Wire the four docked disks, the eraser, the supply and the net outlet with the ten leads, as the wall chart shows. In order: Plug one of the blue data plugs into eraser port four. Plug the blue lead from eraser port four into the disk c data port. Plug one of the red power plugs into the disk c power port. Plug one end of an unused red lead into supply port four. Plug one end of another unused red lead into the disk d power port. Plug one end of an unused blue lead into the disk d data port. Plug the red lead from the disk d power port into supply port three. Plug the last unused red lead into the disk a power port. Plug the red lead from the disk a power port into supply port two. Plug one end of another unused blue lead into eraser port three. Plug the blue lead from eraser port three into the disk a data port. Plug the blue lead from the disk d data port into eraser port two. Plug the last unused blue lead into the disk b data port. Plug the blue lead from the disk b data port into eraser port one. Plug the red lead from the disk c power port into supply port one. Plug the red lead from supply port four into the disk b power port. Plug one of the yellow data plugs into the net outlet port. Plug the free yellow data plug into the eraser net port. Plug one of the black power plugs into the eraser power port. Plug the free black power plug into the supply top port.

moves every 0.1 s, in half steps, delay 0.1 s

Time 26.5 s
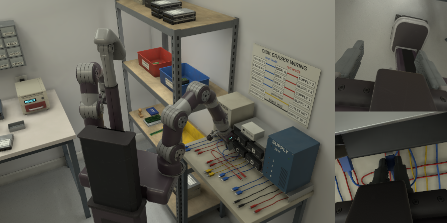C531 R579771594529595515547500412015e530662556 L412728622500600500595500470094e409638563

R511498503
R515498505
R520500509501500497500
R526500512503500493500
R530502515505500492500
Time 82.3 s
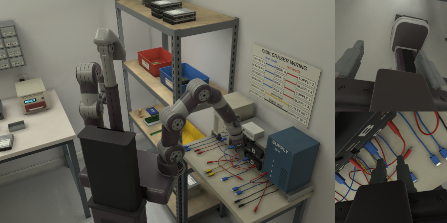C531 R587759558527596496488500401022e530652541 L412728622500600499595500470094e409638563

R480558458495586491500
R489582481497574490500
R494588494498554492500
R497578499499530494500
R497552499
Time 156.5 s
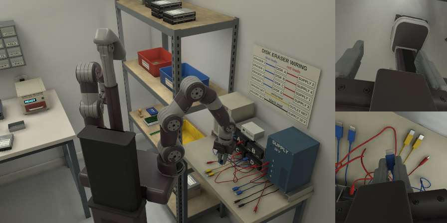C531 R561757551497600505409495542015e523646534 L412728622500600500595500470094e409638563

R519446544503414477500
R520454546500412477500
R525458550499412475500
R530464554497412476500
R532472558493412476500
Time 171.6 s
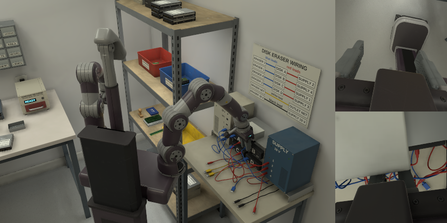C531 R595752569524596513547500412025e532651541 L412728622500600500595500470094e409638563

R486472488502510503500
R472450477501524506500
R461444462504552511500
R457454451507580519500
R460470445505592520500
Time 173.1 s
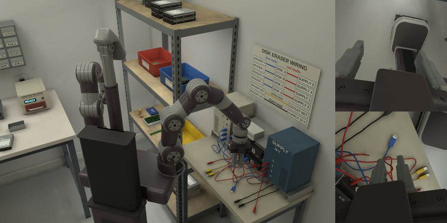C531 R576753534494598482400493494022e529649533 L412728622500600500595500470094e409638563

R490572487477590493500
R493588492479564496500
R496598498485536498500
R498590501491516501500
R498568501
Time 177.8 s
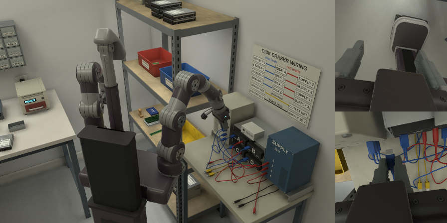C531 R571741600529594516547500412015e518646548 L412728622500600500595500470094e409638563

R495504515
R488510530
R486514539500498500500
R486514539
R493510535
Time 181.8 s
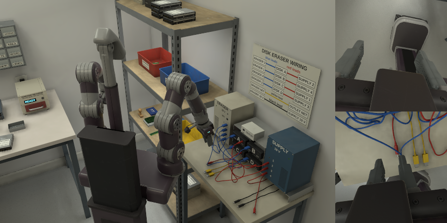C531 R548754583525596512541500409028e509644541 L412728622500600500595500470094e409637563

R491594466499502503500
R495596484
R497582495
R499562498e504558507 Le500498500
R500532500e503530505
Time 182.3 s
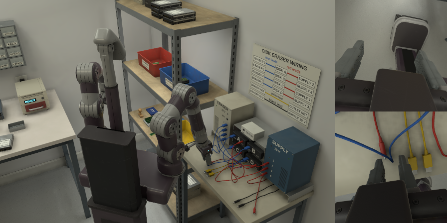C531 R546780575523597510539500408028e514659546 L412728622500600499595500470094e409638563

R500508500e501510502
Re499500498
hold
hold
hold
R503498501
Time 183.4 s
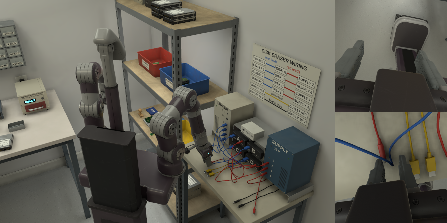C531 R546782575523597510539500408025e515663547 L412728622500600500595500470094e409638563

hold
R499500498
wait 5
R499500498
hold
hold
hold
R525490499
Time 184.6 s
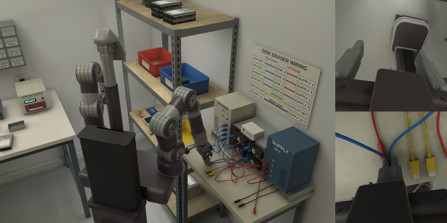C531 R546782575523597510539500408002e515663547 L412728622500600500595500470094e409638563

R552484502
R569492506
R574502512
R566508514
R552510513
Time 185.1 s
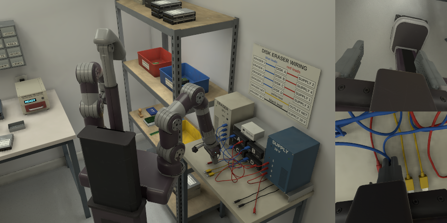C531 R559781577522597510539501408002e525662552 L412728622500600500595500470094e409638563

R530506508
R511500503501500497500
hold
hold
hold
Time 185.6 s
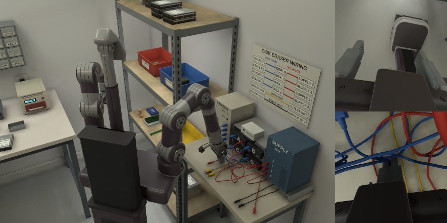C531 R566783579524597511539500408002e530664554 L412728622500600500595500470094e409638563

hold
R500498500500500500520
hold
hold
hold
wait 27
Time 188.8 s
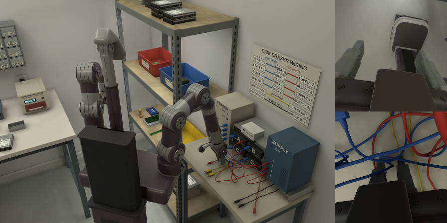C531 R566783579524597510539500408022e531664554 L412728622500600500595500470094e409638563

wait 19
R499484498
R499454498
R493436497498496501500
R487434494495490503500
R482438490493484504500
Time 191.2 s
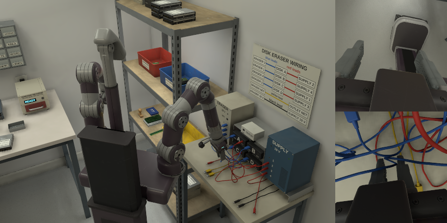C531 R565773578523597510541500409022e530656554 L412728622500600500595500470094e409638563

R471454482491472508500
R451474473487456513500
R438488467484442516500
R431492462483434519500
R427494459484432521500e475494478 Le500498500
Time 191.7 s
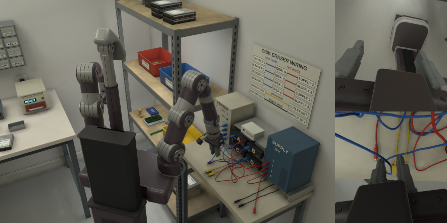C531 R555765572511599506571496429022e525646550 L412728622500600499595500470094e409638563

R446496472491450517500e481498483
R476500486496478509500e491502493
R495500496
hold
R500498500500498500500
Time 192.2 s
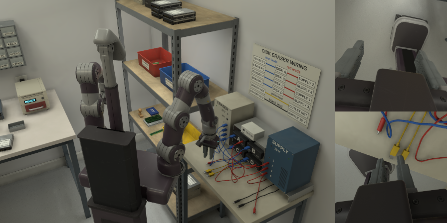C531 R546765568501600502588500452022e522645546 L412728622500600499595500470094e409638563

R492496507501480502500
R486494515502456503500e489504497 Le500500500
R479494524503434505500e487504501
R474492527506418506500e490502503
R472492528509410507500e491498505
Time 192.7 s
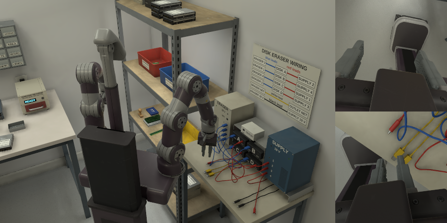C531 R544764571498600503598502478022e520645546 L412728622500600500595500470094e409638563

R474492527510410506500e493500504
R475492524512410505500e493500504
R477492523512412505500e497502507
R481498523513412506500e504506511
R485504523512412509500e511514514 Le500500500
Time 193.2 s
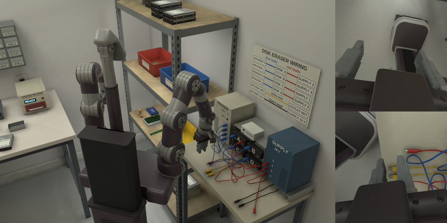C531 R537762578488599506578505562022e519645548 L412728622500600500595500470094e409638563

R494514522512410512500e528522528
R503522521511412514500
R515542521511414519500
R526560520511418522500
R538570505507434517500
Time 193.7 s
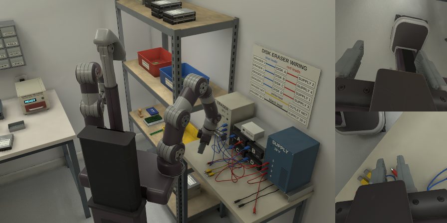C531 R537769584471596500511503599022e527653556 L412728622500600500595500470094e409638563

R550574491504450507500
R555554479503458501500
R553524476501462497500
R538504482501472497500
hold
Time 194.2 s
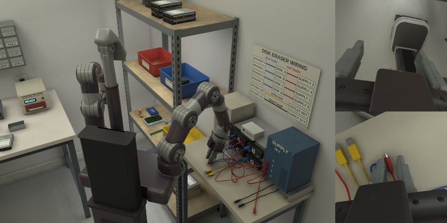C531 R550782582467594489468500595022e542668565 L412728622500600500595500470094e409638563

hold
hold
hold
hold
R499500498499498498493
R497504499499492498500
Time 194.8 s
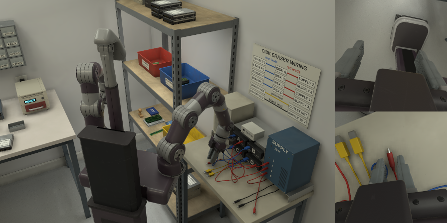C531 R551782581468594488466500594022e543668565 L412728622500600499595500470094e409638563

R495506499500488500500
R495508499
R497510499500496500500
R500494500500500500500
hold
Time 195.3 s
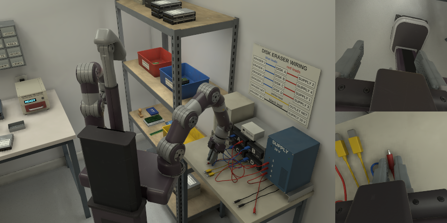C531 R550784581469594486460500592015e543669566 L412728622500600500595500470094e409638563

hold
hold
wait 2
R499502498499498498500
R499506498
R497508499
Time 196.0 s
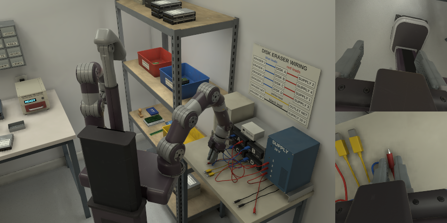C531 R551783581468594486461500592015e543669566 L412728623500600499595500470094e409638563

R496510498
R498512497
R498510497
R499498498
hold
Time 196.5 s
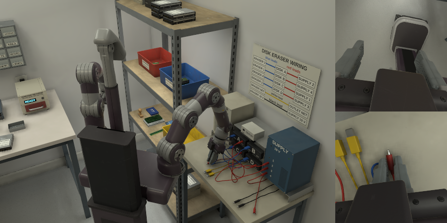C531 R550785581469594485460501592015e543670567 L412728622500600500595500470094e409638563

hold
hold
hold
hold
R499500498500500500485
hold
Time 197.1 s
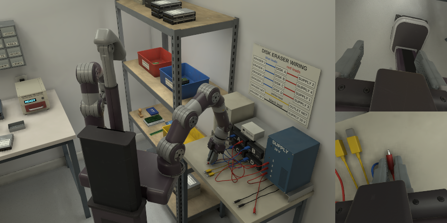C531 R551785581469594485460501592015e543670567 L412728622500600499595500470094e409638563

hold
R499500498503500501500
hold
hold
R497500499500500500500
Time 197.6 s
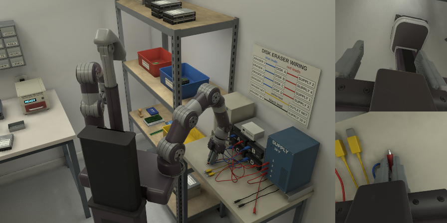C531 R551785581469594486460500592009e544670567 L412728622500600499595500470094e409638563

R497498502500502500500
R493494504500504500500
R489494509500510500500
R483494515500516500500
R481498516500518500500
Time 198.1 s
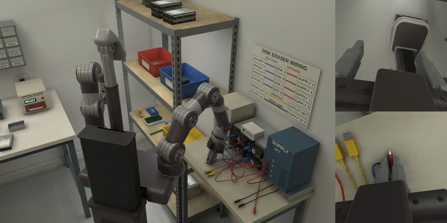C531 R549784583468594487465501594009e543670567 L412728622500600499595500470094e409638563

R481500516500518500500
R486502511500512500500
R493502504
R498502501
hold
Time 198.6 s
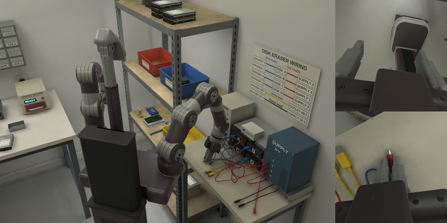C531 R546785586467594490474501597009e541670568 L412728623500600499595500470094e409638563

R499500498502500499500
hold
hold
R499500498500500500510
R499500498500500500505
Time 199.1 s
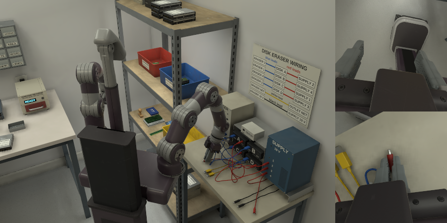C531 R546785586467594491475500597009e541670568 L412728622500600499595500470094e409638563

hold
hold
hold
hold
hold
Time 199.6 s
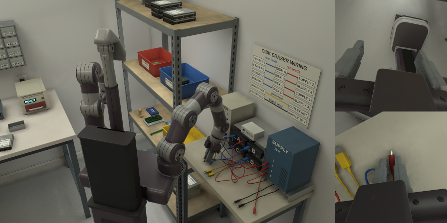C531 R546785586467594491475500597014e541670568 L412728623500600499595500470094e409638563

hold
R499500498
hold
R499502498
hold
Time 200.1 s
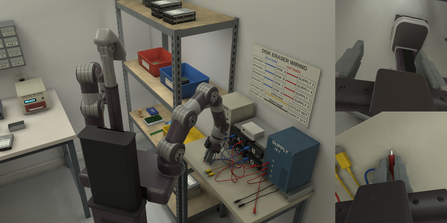C531 R546786586467594491475500597014e542670568 L412728623500600499595500470094e409638563

hold
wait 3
R497500499
hold
hold
hold
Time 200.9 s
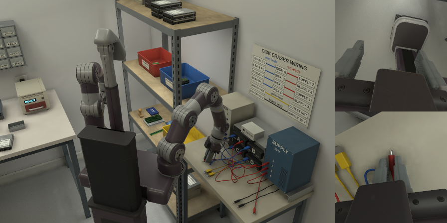C531 R546786586467594491475500597014e542670568 L412728622500600500595500470094e409638563

R498500497500500500486
hold
hold
hold
R486492492
R463478480
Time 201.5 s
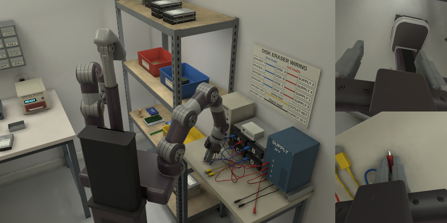C531 R546786586468594491475500597010e542670568 L412728623500600499595500470094e409638563

R442460469500502500500
R427446459500506500500
R444430464501512495500
R480416475505520481500
R522414475503538470500
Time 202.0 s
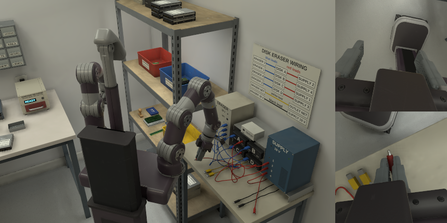C531 R533775578469595493479500598009e531658560 L412728622500600499595500470094e409638563

R557426464499562470500
R579438453495582475500
R586446445494588482500
R586450442498590485500
R587448439500592484500
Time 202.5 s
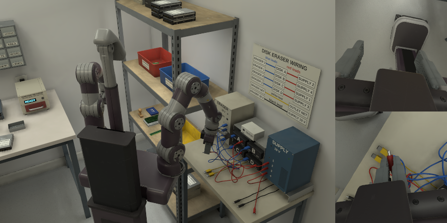C531 R547757569491600503534500594009e519645541 L412728622500600499595500470094e409638563

R584444438501592486500
R582444438505592485500
R583446437509592488500
R583452437512592488500
R586464437514592492500
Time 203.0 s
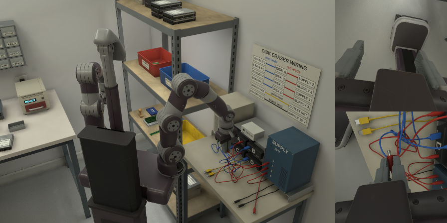C531 R566745555506599508588491547009e514641532 L412728622500600499595500470094e409638563

R592476439517592493500
R596488438519592493500
R597498440521590497500
R597506440524590497500
R596510438525590499500
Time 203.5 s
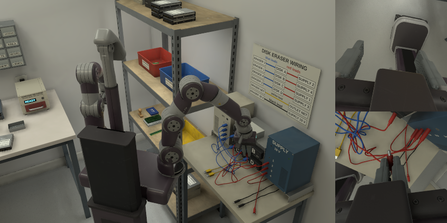C531 R591739539520597513590486459009e523643528 L412728622500600499595500470094e409638563

R584508446522580498500
R567506456520564498500
R541504471513542499500
R519500484506520499500
hold
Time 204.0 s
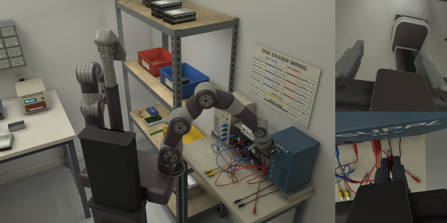C531 R610742527529594515549499413009e536649523 L412728622500600500595500470094e409638563

hold
R498498501
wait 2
R498498501
hold
R498496501
hold
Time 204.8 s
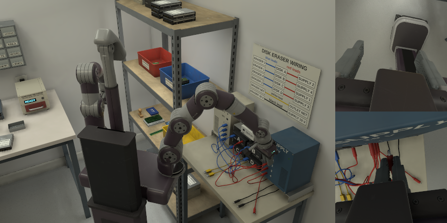C531 R611742527530594515547499412009e536649523 L412728622500600500595500470094e409638563

R498498501
R498500504
R493504516
R489510528
R486514536502500499500
